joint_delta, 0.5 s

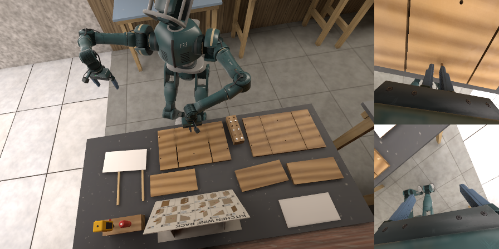R joints 128 66 -105 105 -70 105 41, 400 -333 286, 0 1 -100, -1 -100 -1, 110. L joints 92 38 -104 96 -90 77 79, 479 167 55, 0 0 -100, 35 -94 0, 15. Torso joints 351. Base. Camera 997 333 1105, -45 -17 -87, -21 97 -8

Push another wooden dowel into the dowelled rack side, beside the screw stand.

L552689487594513529401500 B500500500
